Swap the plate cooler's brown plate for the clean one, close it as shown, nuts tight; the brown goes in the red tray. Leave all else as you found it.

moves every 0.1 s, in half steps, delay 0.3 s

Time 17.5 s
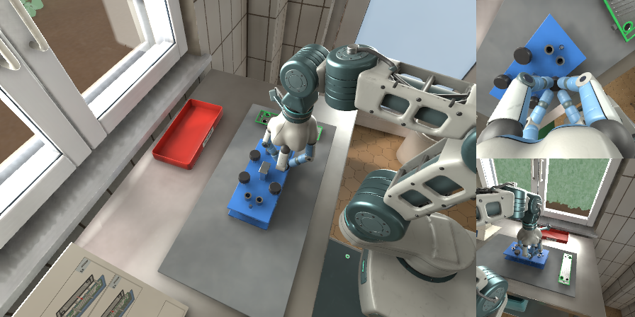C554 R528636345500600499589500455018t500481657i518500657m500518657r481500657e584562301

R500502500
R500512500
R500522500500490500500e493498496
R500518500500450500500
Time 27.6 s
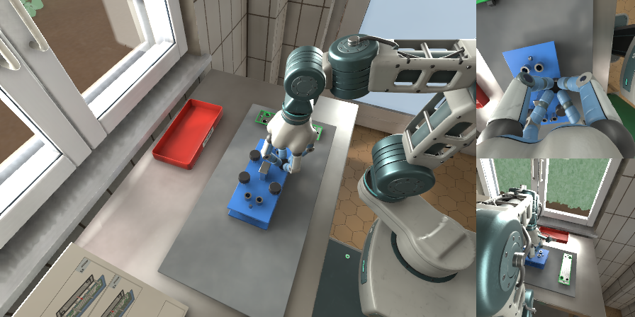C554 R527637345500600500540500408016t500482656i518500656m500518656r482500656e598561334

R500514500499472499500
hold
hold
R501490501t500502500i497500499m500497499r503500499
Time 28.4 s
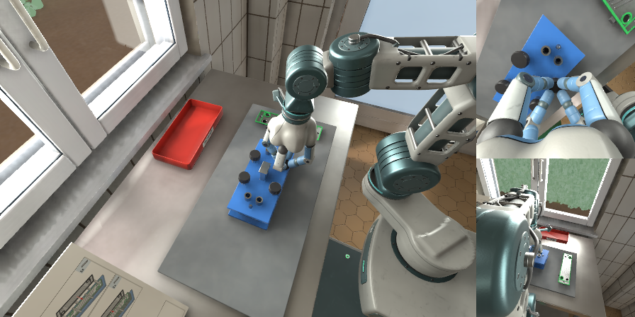C554 R528636345500600500588500452014t500483656i516500656m500516656r484500656e598561335

R487498496500620500500m500507501
R484500493500618500500t500498501
R480500492500618500500r498500500
R477500492500620500500i501500500e476498491
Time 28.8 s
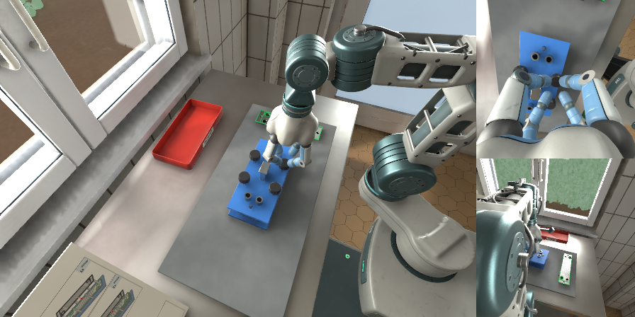C554 R527631345500600500547500412030t500475657i524500657m500524657r476500657e598561333

R476500491500620500500
R474500489500620500500
R471502489500620500500
R471502489499618501500
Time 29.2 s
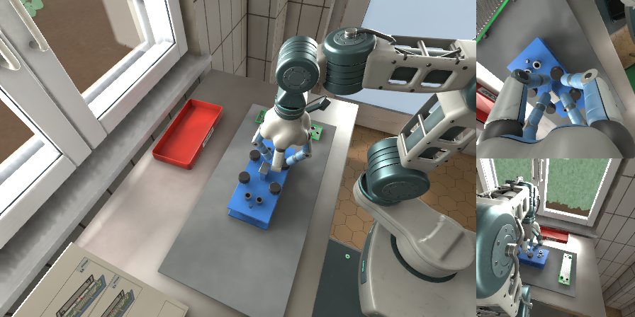C554 R523631344500600500461500408035t500473658i527500657m500527657r473500657e593561330

R470500491499618501500
R469500489500620500500
R470500488500620500500
R471500489500620500500
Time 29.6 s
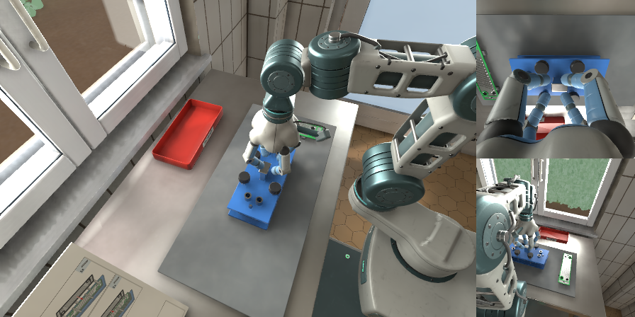C554 R517631341500600500404500473035t500473658i527500657m500527657r473500657e587560326

R473500491500620500500
R474502489500618500500
R474500489501618501500
R477498492501620501500
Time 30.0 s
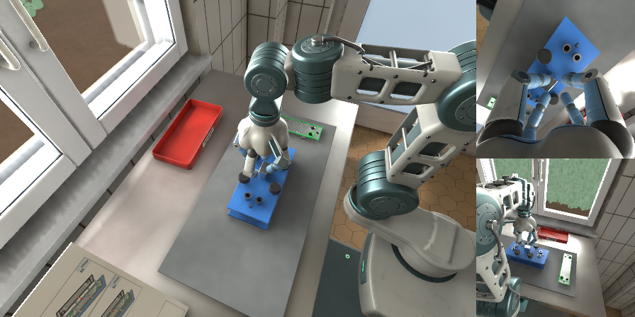C554 R510631339500600500419500558035t500473658i527500657m500527657r473500657e580560321

R480500492500620500500
R481500493500618500500
R486500495501616501500
R491500497501598501500
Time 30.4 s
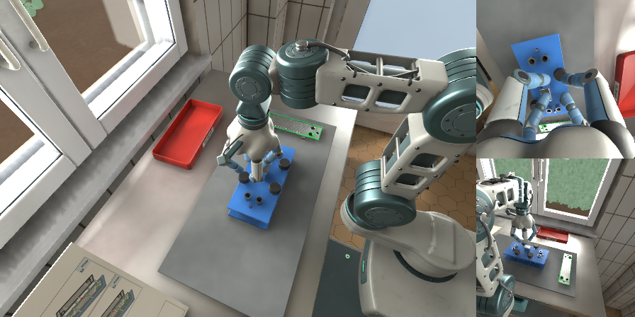C554 R504631337500600500505500600035t500473658i527500657m500527657r473500657e572560315

R496500499501572501500
R499500499500540500500
hold
hold
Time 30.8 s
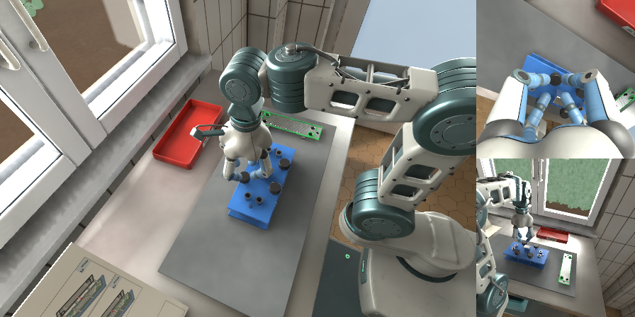C554 R502631336500600500569500572035t500473658i527500657m500527657r473500657e569561311

hold
hold
R500512500
R500522500
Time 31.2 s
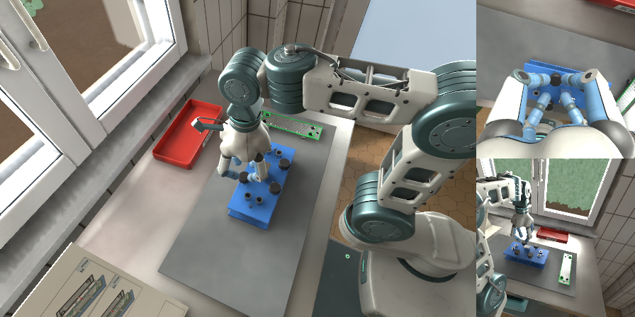C554 R501631336500600500581500559035t500473658i527500657m500527657r473500657e569561310

R499528501
R500528500
R500526500
R500520500t500505500i496500500m500495500r504500500
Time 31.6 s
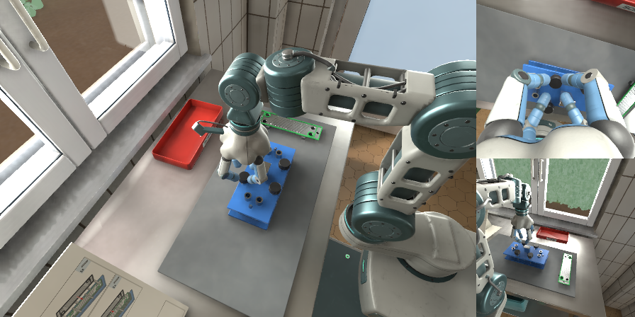C554 R501634336500600500581500559035t500473658i527500657m500527657r473500657e568561310

R500512500
R500508500t500506500i496500500m500495500
Rt500503500i495500500m500495500r504500500
Rt500500499m500501500r504500500
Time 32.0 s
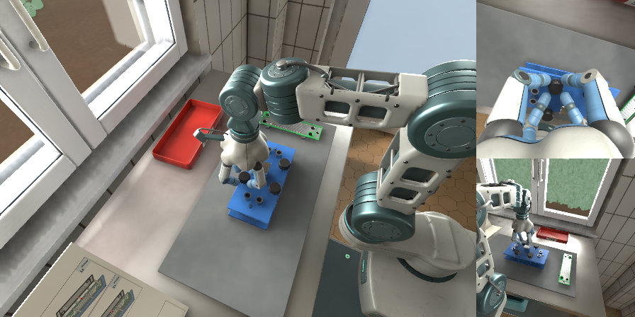C554 R501639336500600500581500559030t500475658i526500657m500525657r474500657e567561311

Rt500500499i501500500r501500500
Rt500513494i484500492m500482491r515500493
Rt500524488i468500481m500466480r530500482
R501500501500496500500t500530482i458500470m500457469r540500471
R501500501500478500500e506500511
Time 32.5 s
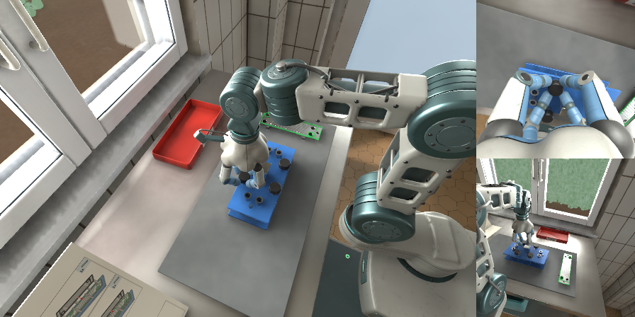C554 R501640336500600500581500559027t500477657i523500658m500524658r477500657e567561311

R500500500500454500500
R501498501500430500500
R500498500500414500500
R500500500500418500500
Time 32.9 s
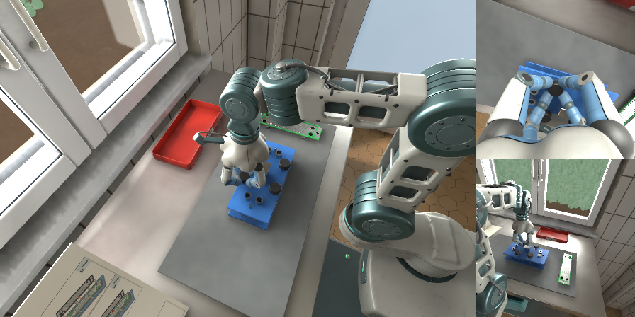C554 R501640336500600500574500567022t500480657i521500657m500521657r479500656e568561311

R501500501500436500500
R500500500500462500500
R500500500500484500500t500522488i468500479m500467479r531500480
Rt500508497i488500495m500488495r511500495
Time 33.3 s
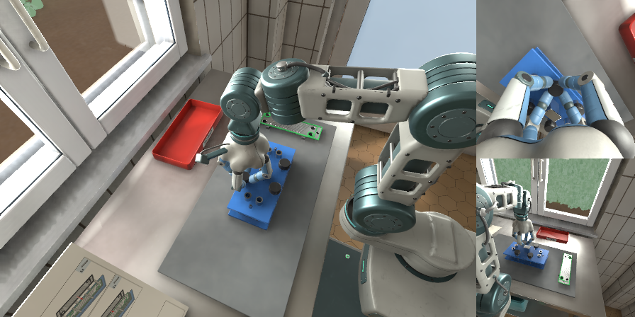C554 R501640336500600500526500596022t500480657i521500657m500521657r479500656e569561314

R500498500500502500500t500499500i501500500m500501500r499500500
Rt500497500i503500500m500503500r497500500
Rt500495500i505500500m500505500r495500500
Rt500494500i505500500m500505500r494500500
